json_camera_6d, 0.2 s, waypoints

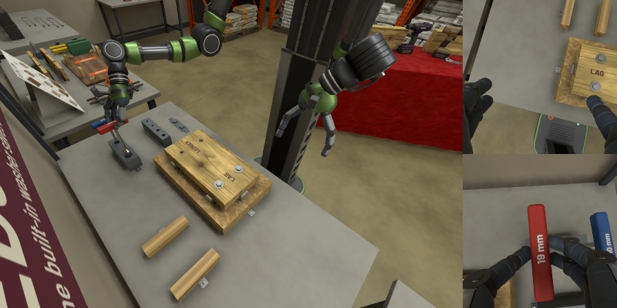R -436 -116 773, -39 81 44, -71 -57 42, 17, tips 0 -17 146, 12 17 146, -12 17 147. L 193 -36 568, -20 89 42, -81 -39 44, 116, tips 0 68 146, 12 -66 147, -12 -66 147. Base. Camera 1525, 2 -68 -73
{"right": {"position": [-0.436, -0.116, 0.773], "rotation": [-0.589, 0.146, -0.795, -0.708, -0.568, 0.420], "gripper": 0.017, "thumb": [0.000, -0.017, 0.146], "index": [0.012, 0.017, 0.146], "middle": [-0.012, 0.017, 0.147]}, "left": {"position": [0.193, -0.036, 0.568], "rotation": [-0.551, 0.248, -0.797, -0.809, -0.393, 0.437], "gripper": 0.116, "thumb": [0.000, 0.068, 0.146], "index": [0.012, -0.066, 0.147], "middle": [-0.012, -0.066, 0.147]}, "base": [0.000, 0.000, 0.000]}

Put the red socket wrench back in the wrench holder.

{"right": {"position": [-0.436, -0.114, 0.775], "rotation": [-0.588, 0.148, -0.796, -0.708, -0.570, 0.417], "gripper": 0.002, "thumb": [0.000, -0.007, 0.142], "index": [0.012, 0.010, 0.144], "middle": [-0.012, 0.008, 0.144]}, "left": {"position": [0.193, -0.036, 0.568], "rotation": [-0.551, 0.248, -0.797, -0.809, -0.393, 0.437], "gripper": 0.116, "thumb": [0.000, 0.068, 0.145], "index": [0.012, -0.066, 0.147], "middle": [-0.012, -0.066, 0.147]}, "base": [0.000, 0.000, 0.000]}
